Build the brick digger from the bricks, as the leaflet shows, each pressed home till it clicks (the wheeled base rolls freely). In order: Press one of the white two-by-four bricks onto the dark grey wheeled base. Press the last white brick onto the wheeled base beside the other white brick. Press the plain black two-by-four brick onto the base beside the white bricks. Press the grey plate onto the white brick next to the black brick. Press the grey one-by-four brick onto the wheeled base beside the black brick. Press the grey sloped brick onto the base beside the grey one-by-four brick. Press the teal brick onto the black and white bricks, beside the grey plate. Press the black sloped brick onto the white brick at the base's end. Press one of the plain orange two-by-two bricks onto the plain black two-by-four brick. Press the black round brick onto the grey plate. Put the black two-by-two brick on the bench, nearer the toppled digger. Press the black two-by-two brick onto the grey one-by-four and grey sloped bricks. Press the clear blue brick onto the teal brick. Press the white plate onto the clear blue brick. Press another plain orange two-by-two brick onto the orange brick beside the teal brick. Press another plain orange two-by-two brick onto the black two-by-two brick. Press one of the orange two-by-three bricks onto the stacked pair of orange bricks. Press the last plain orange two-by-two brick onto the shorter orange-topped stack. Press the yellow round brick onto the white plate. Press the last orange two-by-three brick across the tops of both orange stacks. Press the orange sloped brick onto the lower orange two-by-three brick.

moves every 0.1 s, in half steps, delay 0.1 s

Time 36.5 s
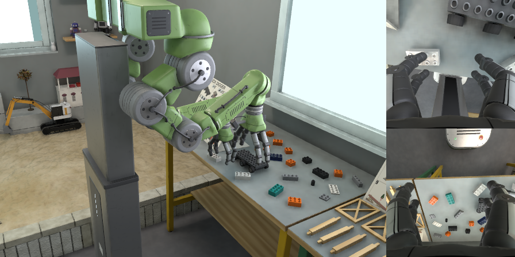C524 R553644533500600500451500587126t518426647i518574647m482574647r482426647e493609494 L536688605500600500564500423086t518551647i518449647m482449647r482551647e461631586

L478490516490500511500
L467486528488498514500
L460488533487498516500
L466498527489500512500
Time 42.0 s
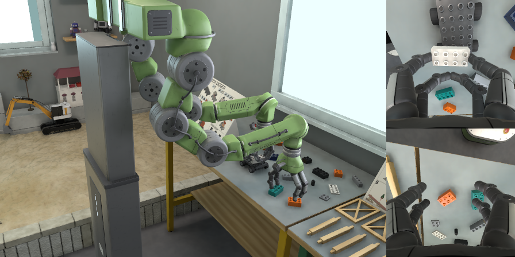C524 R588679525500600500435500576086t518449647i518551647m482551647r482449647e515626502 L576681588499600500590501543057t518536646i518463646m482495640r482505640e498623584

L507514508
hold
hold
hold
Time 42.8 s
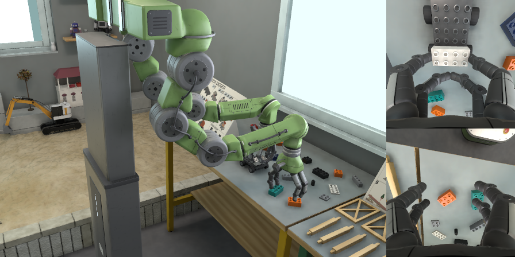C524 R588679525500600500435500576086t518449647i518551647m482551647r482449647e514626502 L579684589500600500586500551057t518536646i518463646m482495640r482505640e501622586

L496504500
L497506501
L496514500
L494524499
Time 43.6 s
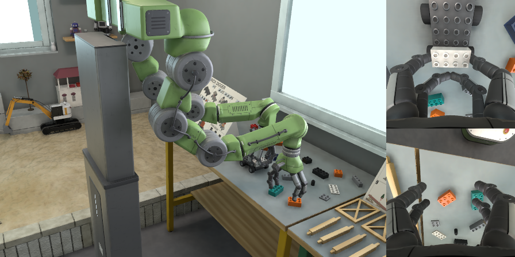C524 R588679524500600500435500576086t518449647i518551647m482551647r482449647e515626502 L578688589501600501586499550057t518536646i518464646m482495640r482505640e501622585

L489520499
hold
hold
L493510501t500475494i500535491m500510495r500490495
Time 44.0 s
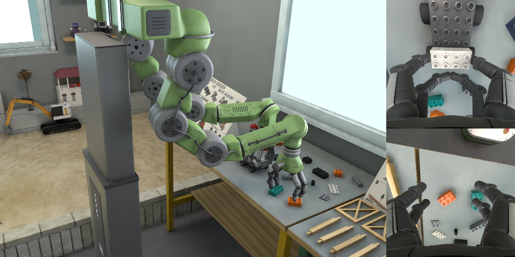C524 R588679524500600500435500576086t518449647i518551647m482551647r482449647e515626502 L578688589501600501586499551057t518536646i518464645m482495640r482505640e501622585

L497500501t500491499i500512499m500503499r500497499
L497500501t500501500i500500501m500499500r500501500
L497500501i500499500m500499500r500501500
Lt500502500m500498500r500502500
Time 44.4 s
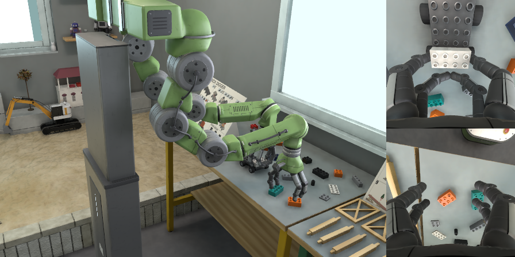C524 R588679525500600500435500576086t518449647i518551647m482551647r482449647e515626502 L579688589500600501586500551060t518537646i518461646m482493640r482507640e501622585

L496494500t500502500i500499500m500498500r500502500
L497474501t500506500i500496500m500492502r500508502
R497498501500496500500 L495448504t500512500i500489500m500476505r500524505
R495498506500482500500 L485422519i500491500m500469505r500531505
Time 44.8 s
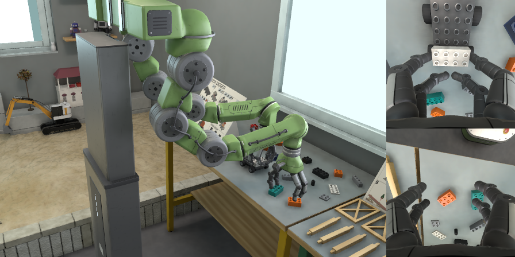C524 R588679525500600500435500576086t518449647i518551647m482551647r482449647e514626502 L579684589500600500586500551067t518542646i518459646m482488641r482512641e501622585

R489500512500464500500 L470408536t500504501i500495500m500473504r500527504
R475500530500440500500 L448408557499502502500t500498501i500501500
R462502548500422500500 L428422573t500496501i500503501m500492501r500508501e458496525
R445502571501408498500 L415440582501502503500t500495500i500504500
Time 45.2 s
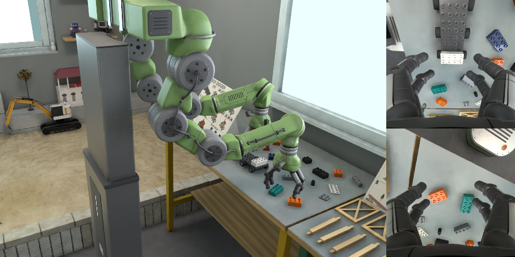C524 R585679529500600500414500551086t518449647i518551647m482551647r482449647e513625502 L571667598501600500587499550080t518548647i518452646m482459646r482541646e497620588

R434504588501404498500 L409452586
R427506597500404500500 L404464586501502503500
R425506601500408500500 L403470587
R424506603502412501500 L400480588
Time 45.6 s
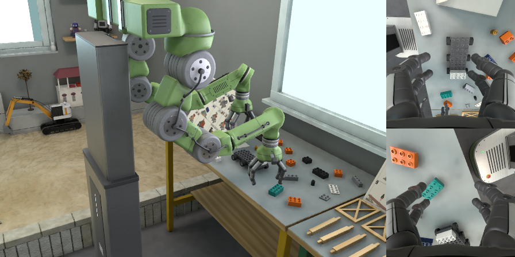C524 R572680547500600499401500485086t518449647i518551647m482551647r482449647e508624504 L552657615501600500587499549073t518544647i518456646m482457647r482543647e484620593

R424508603502416501500 L399486587
R424506603502418501500 L399492587
R423506602502420501500 L399496587
R424506603502420501500 L399500587
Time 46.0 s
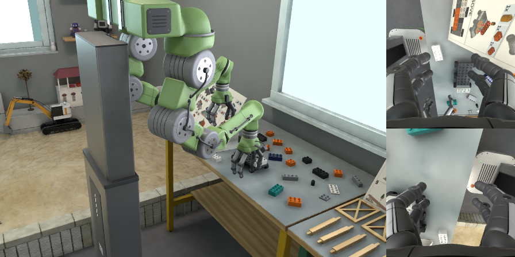C524 R556682569501600499428500431086t518449647i518551647m482551647r482449647e508623508 L532654633501600500587499549072t518544647i518456646m482457647r482543647e471618595

R424508603502420501500 L397506586
R424508605502418501500 L395512585501498503500
R424508603502416501500 L397516582
R426508604502410501500 L396522579
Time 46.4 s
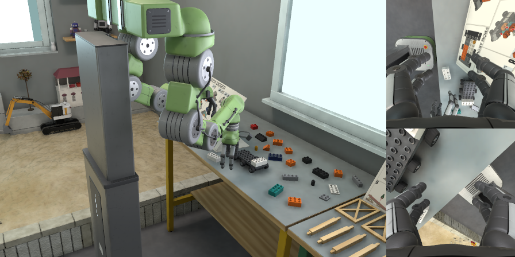C524 R541684590501600499479499402086t518449647i518551647m482551647r482449647e508622519 L511656651501600500587499550072t518544647i518456646m482457647r482543647e463617597

R429508598504406502500 L393530576
R439508583504408502500e498492539 L394538571e478484509
R451508565504416502500 L396548566502498501500
R469510543502436501500 L406562551
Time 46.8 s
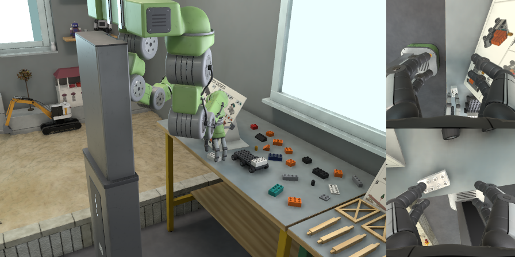C524 R527686609501600499544499410086t518449647i518551647m482551647r482449647e508619533 L490662667501600499587500550072t518544647i518456646m482457647r482543647e458617599

R484512523502460501500 L423572537
R494506508502482501500 L452566518
R499500502 L479552505
L494530499
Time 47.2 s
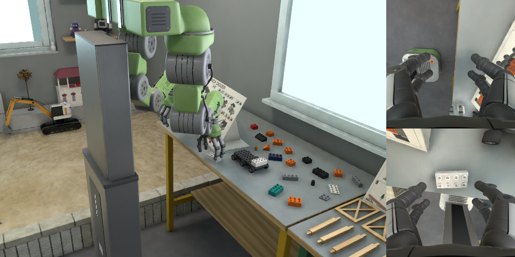C524 R523688615500600499565499424086t518449647i518551647m482551647r482449647e507617539 L477676674501600499586500551072t518544647i518456646m482457647r482543647e455620601

hold
hold
hold
hold
hold
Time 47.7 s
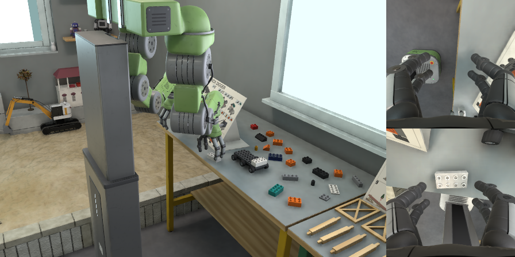C524 R524688614500600500565500424086t518449647i518551647m482551647r482449647e507617539 L476679674500600500586500551072t518544647i518456646m482457647r482543647e454622600

L500498496
R500498496
hold
hold
hold
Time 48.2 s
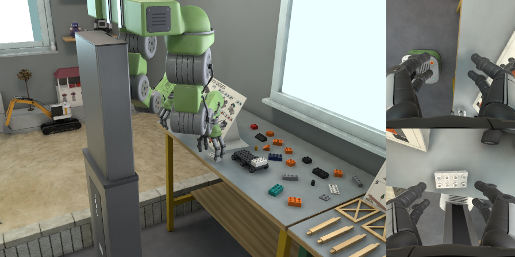C524 R524688614500600500565500424086t518449647i518551647m482551647r482449647e507617539 L477679674500600500586500551072t518544647i518456646m482457647r482543647e454622600

R504510497t500504500i500497500m500497500r500503500
R505522498500498500500t500510500i500492500m500492500r500508500
R504524497t500512500i500488500m500488500r500512500
R501520498t500509500i500488500m500488500r500512500
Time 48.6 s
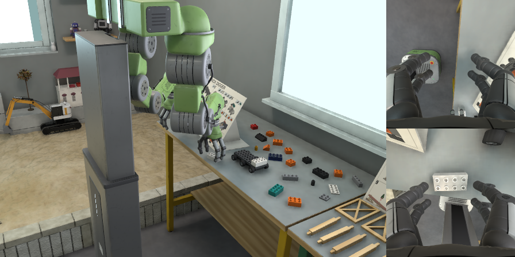C524 R524691614500600500565500424075t518455647i518546647m482546647r482454647e507618539 L477679674500600500586500551072t518544647i518456646m482457647r482543647e454622600

R499514497t500505500i500488500m500488500r500512500
R499508497t500505500i500488500m500488500r500512500
Rt500499500i500501500m500488500r500512500
R499500497t500501500i500499500m500496500r500504500
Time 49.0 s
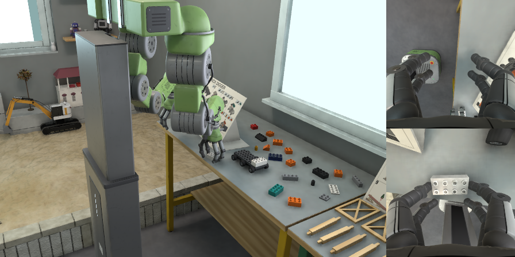C524 R525693614500600500565500424060t518461647i518537647m482532647r482468647e508619540 L477679674500600500586500551072t518544647i518456646m482457647r482543647e454622600

Rt500512498i500483497m500488497r500512497
Rt500523495i500467491m500475491r500525491
Rt500530492i500458485m500466485r500534485
Rm500475488r500525488
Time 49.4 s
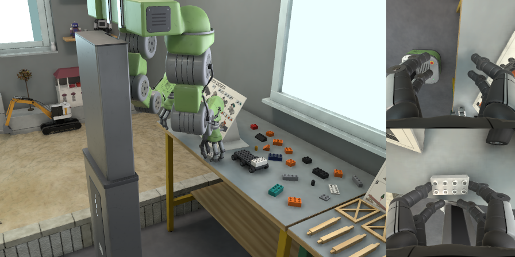C524 R524693614500600500565500424057t518462646i518536647m482513642r482487642e508619540 L477679674500600500586500551072t518544647i518456646m482457647r482543647e454622600

Rt500534490i500455483m500485493r500515493
Rt500533490m500488495r500512495
hold
R499496497500502500500
R502484496500512500500
R509472496501524498500
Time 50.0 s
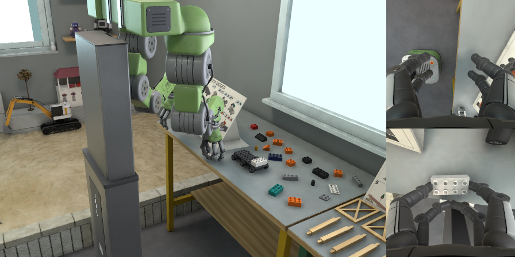C524 R524693614500600500564500424057t518463646i518536647m482505639r482495639e508619540 L477679674500600500586500551072t518544647i518456646m482457647r482543647e454622600

R524464492500546500500
R544460489500568500500
R567460483500584500500
R587464480500590500500
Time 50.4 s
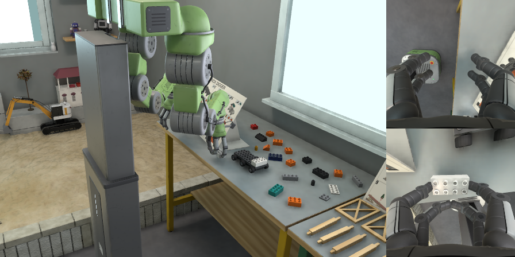C524 R531686613500600500531500405056t518463646i518536647m482505639r482495639e509618539 L477679674500600500586500551072t518544647i518456646m482457647r482543647e454622600

R600468477500592500500
R605472475500592500500
R602476476500592500500
R596480475498592499500
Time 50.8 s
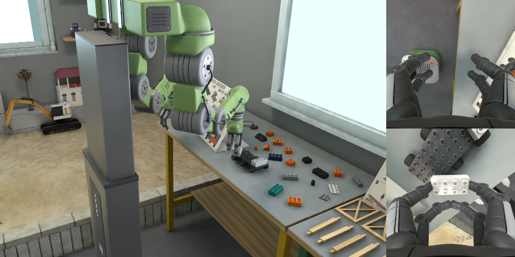C524 R552680608500600500466500406056t518463646i518536647m482505639r482495639e517617538 L477679674500600500586500551072t518544647i518456646m482457647r482543647e454622600

R581488479498586499500
R563496483501576498500
R540506489501556498500
R520510492501534498500
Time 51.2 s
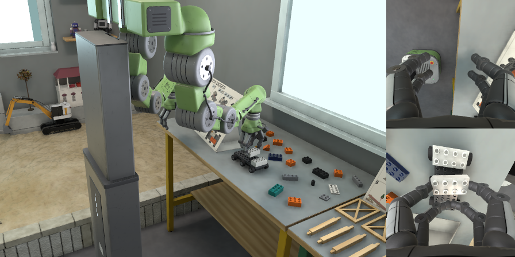C524 R568678605500600500419500441056t518463646i518536647m482505639r482495639e525615540 L477679674500600500586500551072t518544647i518456646m482457647r482543647e454622600

R506508497498516499500
hold
hold
R499498497
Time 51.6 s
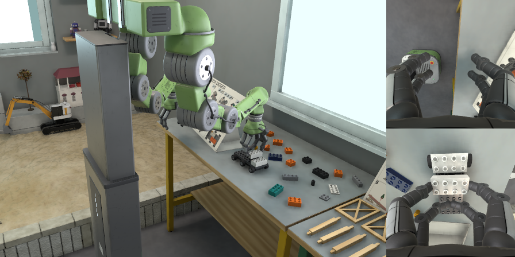C524 R569680604500600499413500450056t518463646i518536647m482505639r482495639e527615540 L477679674500600500586500551072t518544647i518456646m482457647r482543647e454622600

hold
R500500496
R500502496
R500510496
R499514497
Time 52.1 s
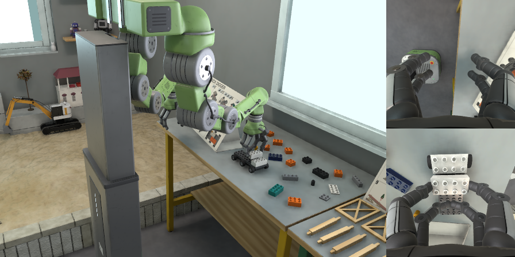C524 R569680604500600499413500450056t518463646i518536647m482505639r482495639e526616540 L477679674500600500586500551072t518544647i518456646m482457647r482543647e454622600

R499516497
R500514496
R500510496
R499504497
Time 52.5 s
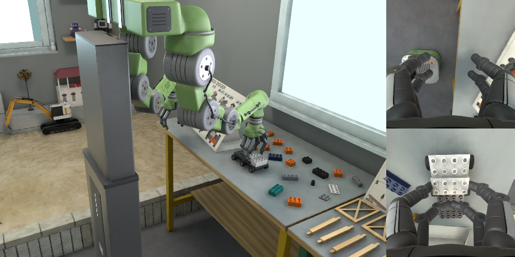C524 R570684604500600499413500450056t518463646i518536647m482505639r482495639e527616540 L477679674500600500586500551072t518544647i518456646m482457647r482543647e454622600

R499504497
R499506497
R498514495
R497524494
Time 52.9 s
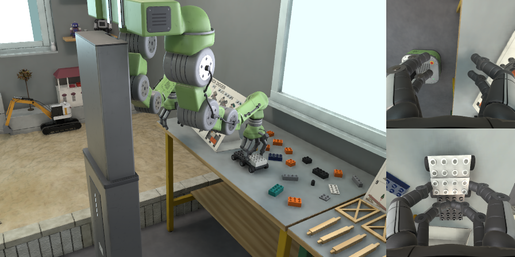C524 R570685604500600499413500450056t518464646i518536646m482505639r482495639e527617540 L477679674500600500586500551072t518544647i518456646m482457647r482543647e454622600

R493532492
R492538489
R494534490
R495532488
